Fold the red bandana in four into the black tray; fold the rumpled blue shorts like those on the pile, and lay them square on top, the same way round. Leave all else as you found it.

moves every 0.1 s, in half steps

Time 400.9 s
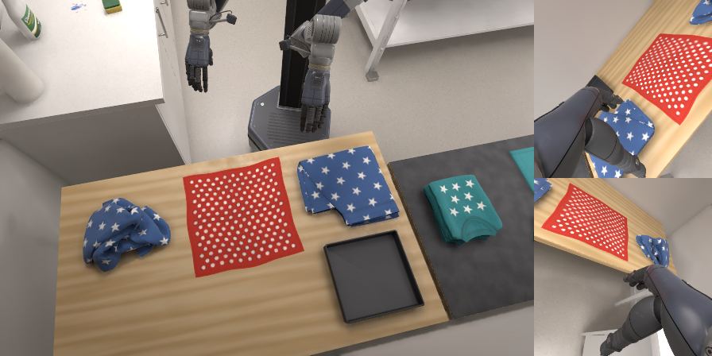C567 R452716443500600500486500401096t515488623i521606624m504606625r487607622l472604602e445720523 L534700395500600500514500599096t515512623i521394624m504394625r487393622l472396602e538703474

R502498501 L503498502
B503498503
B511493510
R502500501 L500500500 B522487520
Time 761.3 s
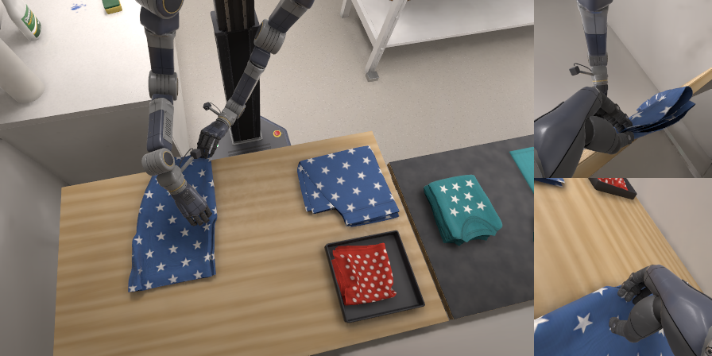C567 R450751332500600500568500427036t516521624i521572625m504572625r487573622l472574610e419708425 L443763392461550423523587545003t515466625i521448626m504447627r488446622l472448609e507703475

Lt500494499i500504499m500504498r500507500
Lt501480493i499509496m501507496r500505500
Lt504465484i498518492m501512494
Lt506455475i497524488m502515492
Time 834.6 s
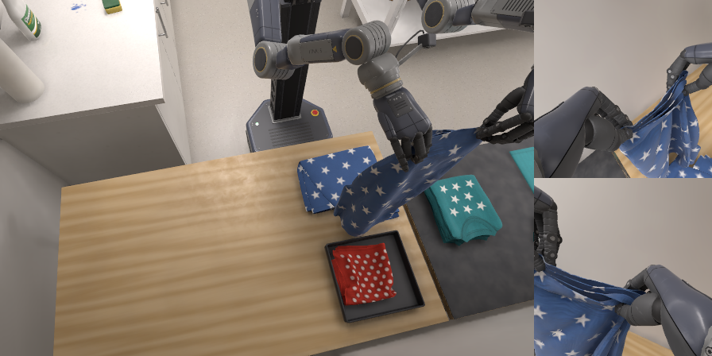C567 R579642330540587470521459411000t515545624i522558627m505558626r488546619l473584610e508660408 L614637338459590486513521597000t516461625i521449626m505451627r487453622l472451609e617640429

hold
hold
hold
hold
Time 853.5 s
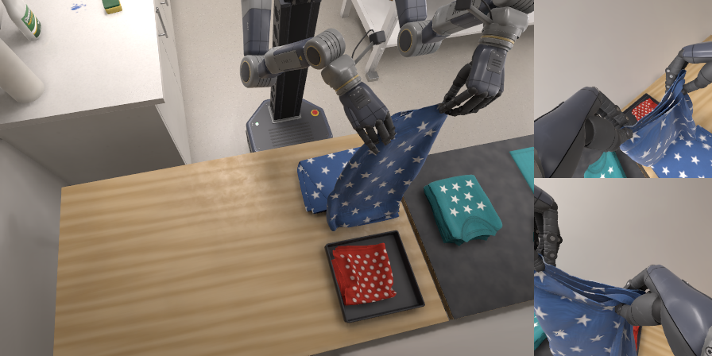C567 R572656349556580478522460411000t515545624i522558627m505558626r488546619l473584610e497684420 L605645359476596489509514599000t516461625i521449626m505451626r487453622l472451609e611664434

R500468484497506496500 L500464475499506497500
R497468489497506496500 L498462478497506496500
R493466492497506496500 L495462481497506496500
R488466493498508495500 L487460481497506496500
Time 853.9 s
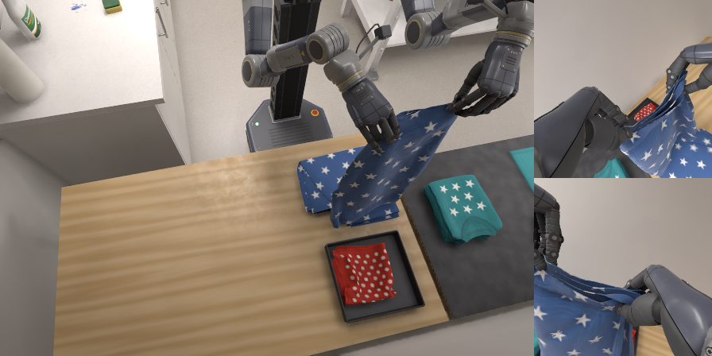C567 R572650345557578474516459410000t515545624i522558627m505558626r488546619l473584610e499680417 L604638354478597489514514598000t516461625i521449626m505451626r487453622l472451609e612654430

R482466495498508495500 L482460483498506495500
R480468495498508495500 L478462486498508495500
R475470495499508493500 L476464486498508495500
R473472494499508493500 L473466487498508495500
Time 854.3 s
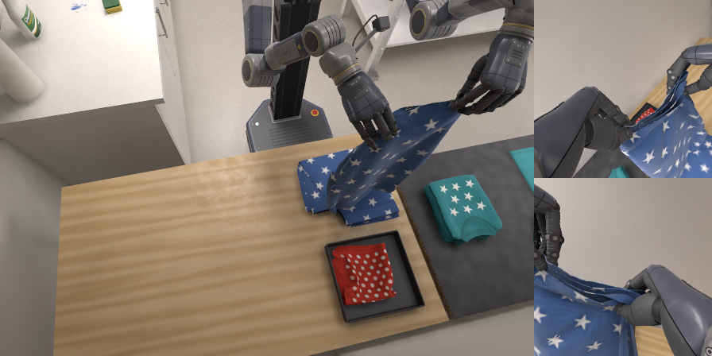C567 R567643343559575470509458410000t515545624i522558627m505558626r488546619l473584610e499678416 L600630350481598490521514597000t515461625i521449626m505451626r487453622l472451609e610644428

R471474495498510495500 L470468488498508492500
R468480496498510495500 L466474488498510492500
R465488497498510495500 L463478488498510495500
R463494497500508496500 L461484487497508496500
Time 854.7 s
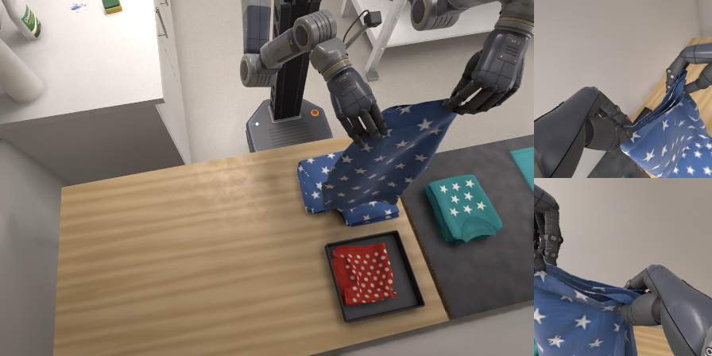C567 R560640342560573465500457410000t515545624i522558627m505558626r488546619l473584610e497678416 L592625346485598491528513595000t515461625i521449626m505451626r487453622l472451609e607635427

R461494496500508496500 L458488488499508497500
R459496495500508496500 L458490490500508496500
R458496497500506496500 L458492490500506496500
R457496499499506497500t506537477 L458494490499506497500
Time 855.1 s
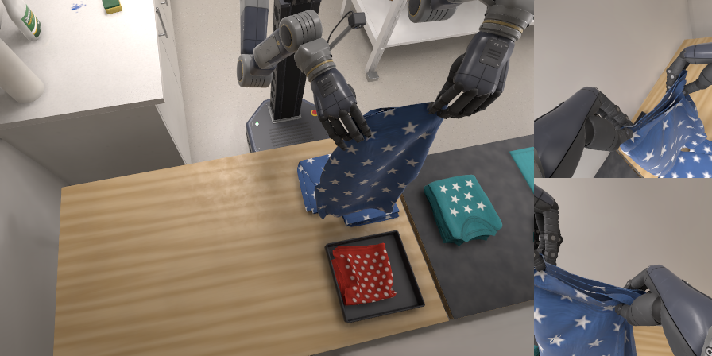C567 R551639340560571463494457410000t515545624i522558627m505558626r488546619l473584610e494680417 L583623343487599492534512593000t515461625i521449626m505451626r487453622l472451609e602629427

R459498500499506497500e480504503 L458494493499506497500
R465498501501504498500 L463496496499504497500
R470498499501504498500 L470496497
R478496502 L479496497500502500500
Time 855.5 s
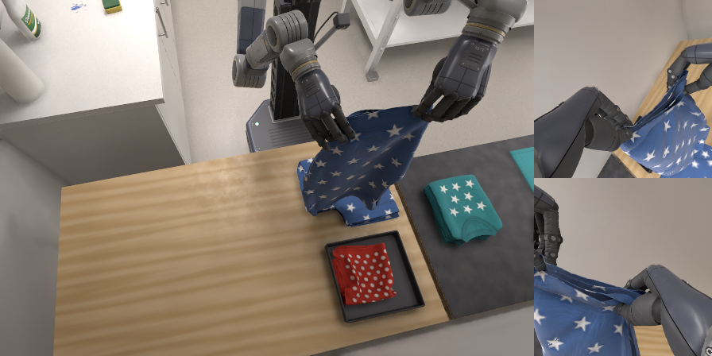C567 R543639339560570461490458410000t515545624i522558627m505558626r488546619l473584610e490681417 L575623341489599492536511592000t515461625i521449626m505451626r487453622l472451609e597625427

R487498502 L486498501
hold
R498498503
hold
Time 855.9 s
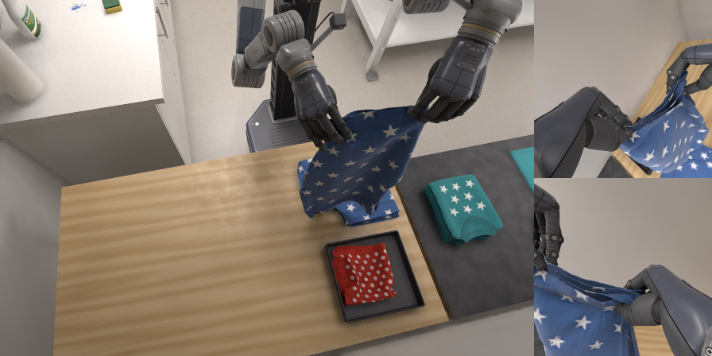C567 R542639339560570461491458410000t515545624i522558627m505558626r488546619l473584610e490681418 L574623340489599492537511592000t515461625i521449626m505451626r487453622l472451609e596624427

L502498505
hold
hold
hold
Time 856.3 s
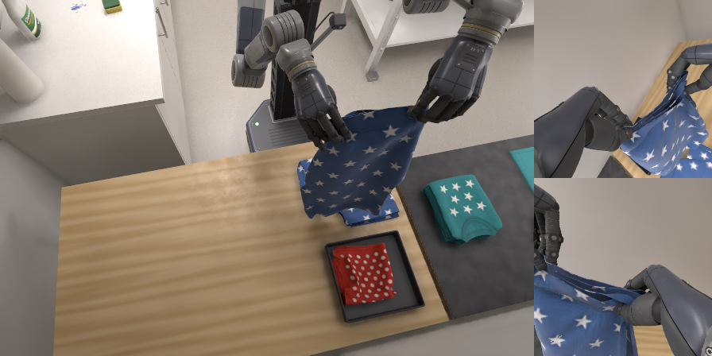C567 R542639339560570461491458410000t515545624i522558627m505558626r488546619l473584610e490681418 L574623340488599492537511592000t515461625i521449626m505451626r487453622l472451609e596624427

L503498506
hold
hold
hold
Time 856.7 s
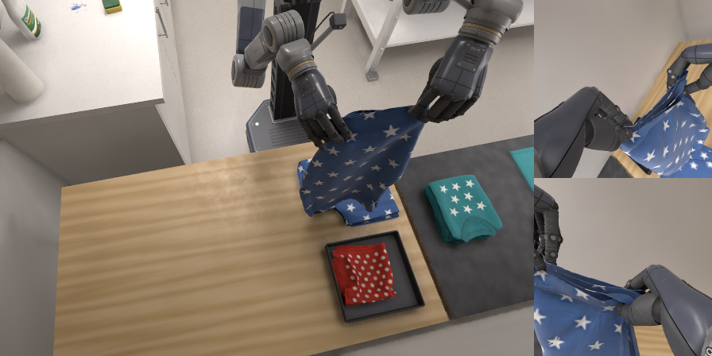C567 R542639339560570461491458410000t515545624i522558627m505558626r488546619l473584610e490681418 L574623340488599492537511592000t515461625i521449626m505451626r487453622l472451609e596624427

hold
hold
hold
hold
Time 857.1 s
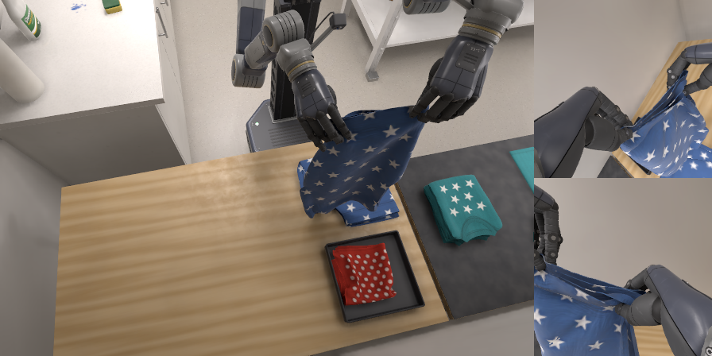C567 R542639339560570461491458410000t515545624i522558627m505558626r488546619l473584610e490681418 L574623340488599492537511592000t515461625i521449626m505451626r487453622l472451609e596624427

hold
hold
hold
hold
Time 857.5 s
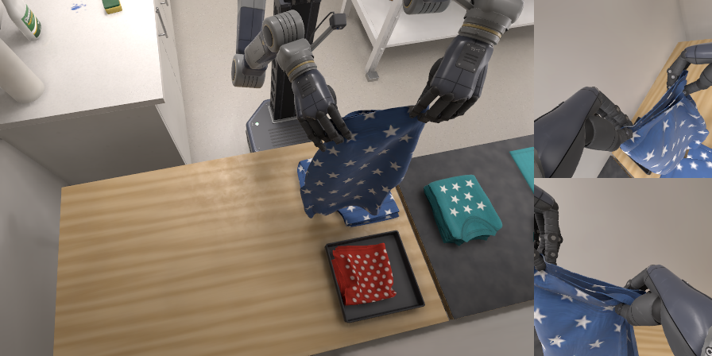C567 R542639339560570461491458410000t515545624i522558627m505558626r488546619l473584610e490681418 L574623340488599492537511592000t515461625i521449626m505451626r487453622l472451609e596624427

hold
hold
hold
hold
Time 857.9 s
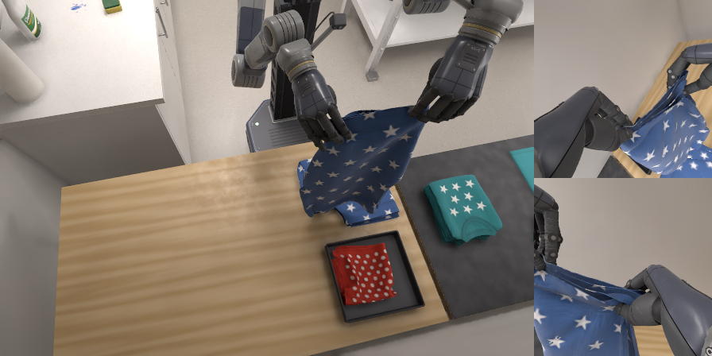C567 R542639339560570461491458410000t515545624i522558627m505558626r488546619l473584610e490681418 L574623340488599492537511592000t515461625i521449626m505451626r487453622l472451609e596624427

hold
hold
hold
hold
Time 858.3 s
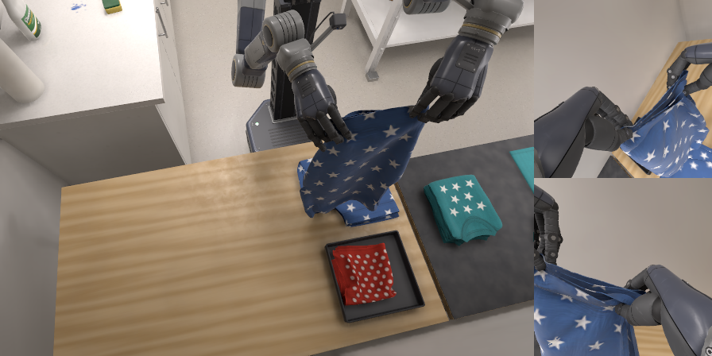C567 R542639339560570461491458410000t515545624i522558627m505558626r488546619l473584610e490681418 L574623340488599492537511592000t515461625i521449626m505451626r487453622l472451609e596624427

hold
hold
hold
hold
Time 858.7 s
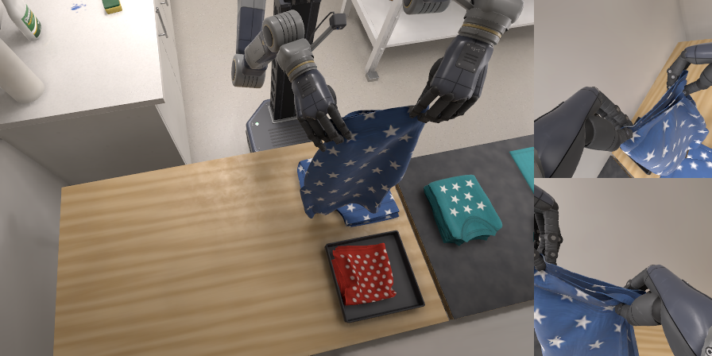C567 R542639339560570461491458410000t515545624i522558627m505558626r488546619l473584610e490681418 L574623340488599492537511592000t515461625i521449626m505451626r487453622l472451609e596624427

hold
hold
hold
hold
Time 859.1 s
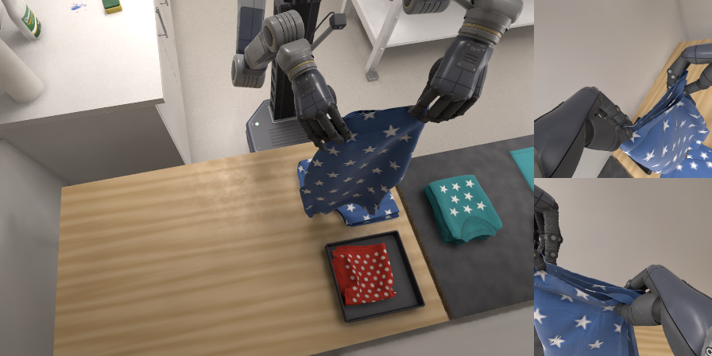C567 R542639339560570461491458410000t515545624i522558627m505558626r488546619l473584610e490681418 L574623340488599492537511592000t515461625i521449626m505451626r487453622l472451609e596624427

hold
hold
hold
hold
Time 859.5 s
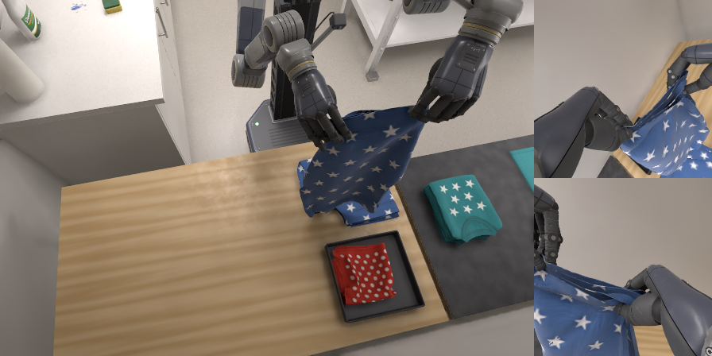C567 R542639339560570461491458410000t515545624i522558627m505558626r488546619l473584610e490681418 L574623340488599492537511592000t515461625i521449626m505451626r487453622l472451609e596624427

hold
hold
hold
hold
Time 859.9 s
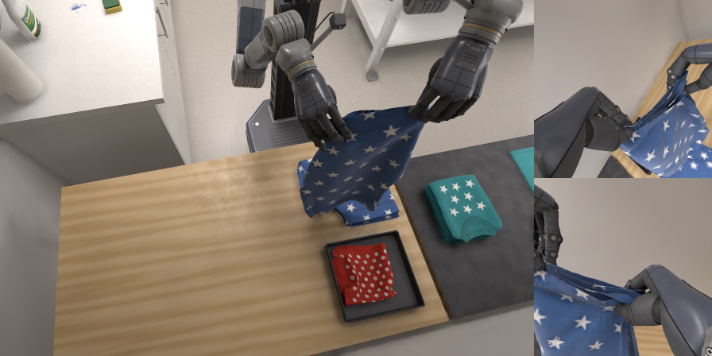C567 R542639339560570461491458410000t515545624i522558627m505558626r488546619l473584610e490681418 L574623340488599492537511592000t515461625i521449626m505451626r487453622l472451609e596624427

hold
hold
hold
hold
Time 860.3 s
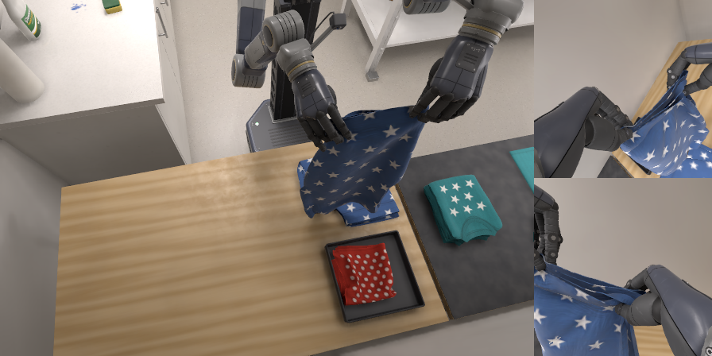C567 R542639339560570461491458410000t515545624i522558627m505558626r488546619l473584610e490681418 L574623340488599492537511592000t515461625i521449626m505451626r487453622l472451609e596624427

hold
hold
hold
hold
R502500501 L503502504
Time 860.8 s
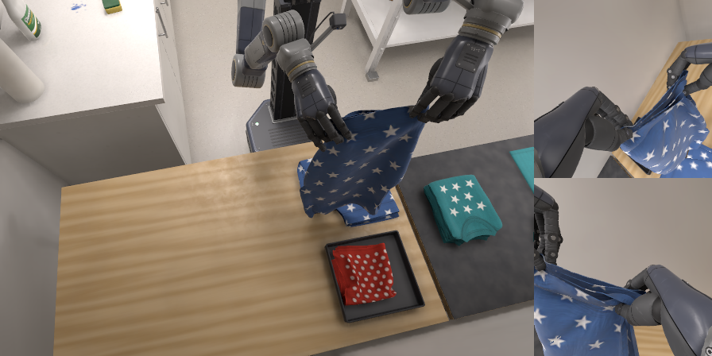C567 R542639339560570461491458410000t515545624i522558627m505558626r488546619l473584610e490681418 L574623340488599492537511592000t515461625i521449626m505451626r487453622l472451609e596624427

R504506497 L503506499
R506514494 L505512496
R506518490 L506518494498500499500
R508524486 L508524491
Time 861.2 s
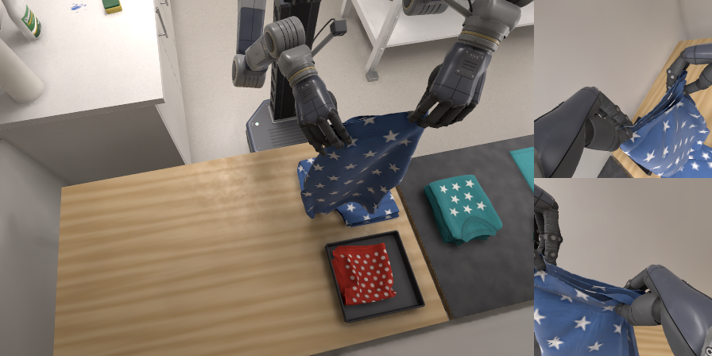C567 R543641337560570461491458410000t515545624i522558627m505558626r488546619l473584610e490682419 L575625339488599492537511592000t515461625i521449626m505451626r487453622l472451609e597626427

R510528487 L510528490
R512530491 L510532494
R512532495500498500500 L513532498500498500500
R512530502 L513532505
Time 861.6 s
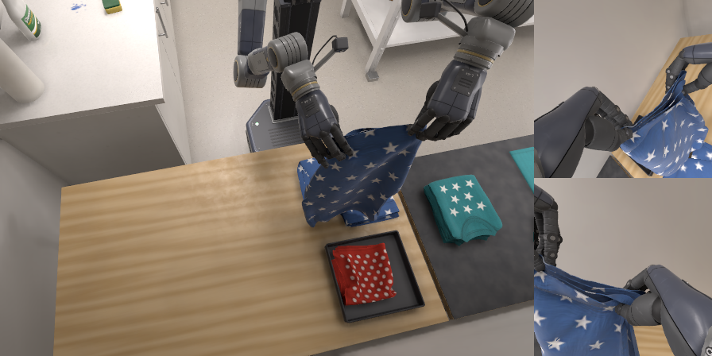C567 R545648334560570461491458410000t515545624i522558627m505558626r488546619l473584610e491685421 L577632336489599492537512592000t515461625i521449626m505451626r487453622l472451609e598630426

R511528509500496500500 L513532514499496502500
R511522518500496500500 L513528521
R511520522501496503500 L515524527501496503500
R512516527502496505500 L515522531503496504500
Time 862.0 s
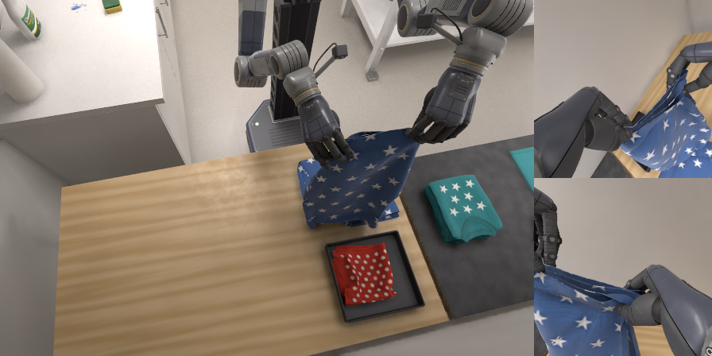C567 R547655336560571463494458409000t515545624i522558627m505558626r488546619l473584610e491689424 L580639339488599491534512593000t515461625i521449626m505451626r487453622l472451609e600642426

R512514527502496505500 L514520533503496504500
R512512527502496505500 L513518535502496505500
R512512527502496505500 L514518533502496505500
R512514527502496505500 L515520531502496505500
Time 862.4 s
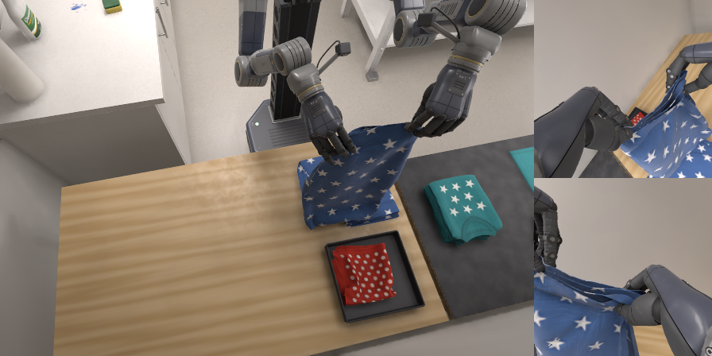C567 R550659342558574466499459409000t515545624i522558627m505558626r488546619l473584610e491691427 L582644346484598492530513595000t515461625i521449626m505451626r487453622l472451609e602652428

R512514527502496505500 L516520529503496506500
R513512526502496505500 L517520530503498506500
R516510525502496505500 L518520529502498505500
R516510525502496508500 L519522527503498506500
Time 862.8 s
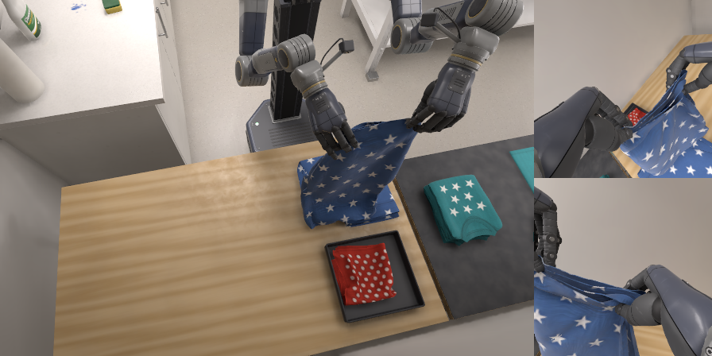C567 R553662347556577469503460408000t515545624i522558627m505558626r488546619l473584610e492693429 L586649352480598493527513595000t515461625i521449626m505451626r487453622l472451609e603660431

R516510525502498508500 L519522527502498508500
R516510525502498508500 L520520530502498508500
R516510525502498508500 L520520530502496508500
R516510525500496509500 L519520527502496508500
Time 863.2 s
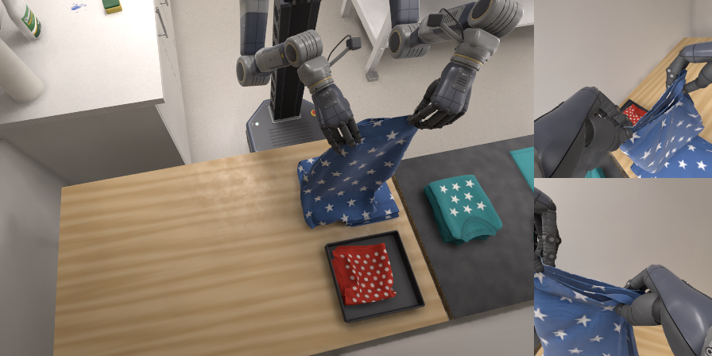C567 R556665352551581471507462408000t515545624i522558627m505558626r488546619l473584610e493693429 L590654357474596494524513596000t515461625i521449626m505451626r487453622l472451609e605667434

R516510525500496509500e498500499 L518522529502498508500
R513510526502498508500 L517520530502498508500
R513510526502498508500 L516520529501498507500
R515510527502496508500 L516520529501498507500
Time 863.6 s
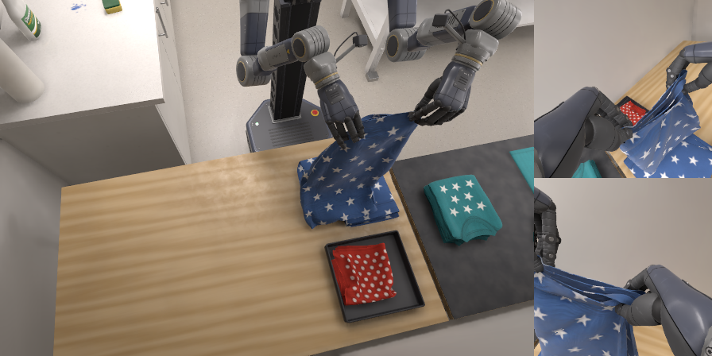C567 R559667357547584472511463408000t515545624i522558627m505558626r488546619l473584610e493694430 L593658362469595494522513597000t515460625i521449626m505451626r487453622l472451609e606674437

R513512526502496508500 L516522529502496508500
R513510526503496506500 L515520531502496508500
R512510527503496506500 L513520530503496506500
R512510527501496507500 L513520530503496506500
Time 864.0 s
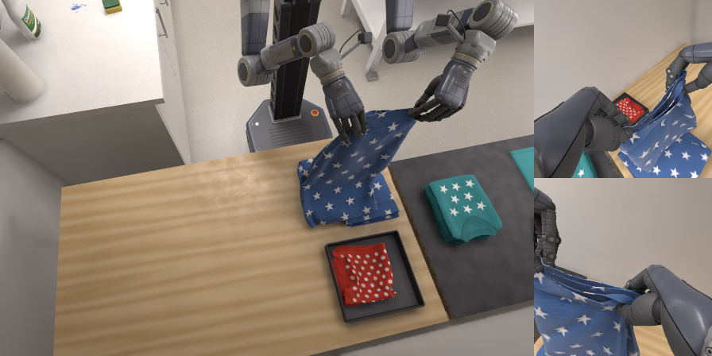C567 R562671363543587476516466407000t515545624i522558627m505558626r488546619l473584610e494694430 L597664369463593495518513598000t515460625i521449626m505451626r487453622l472451609e607680442

R509512528501496507500 L512522532503496506500
R508514527502496505500 L509520533502498505500
R507514529502496505500 L506520533502498505500
R504514530500496504500 L504520534500498504500
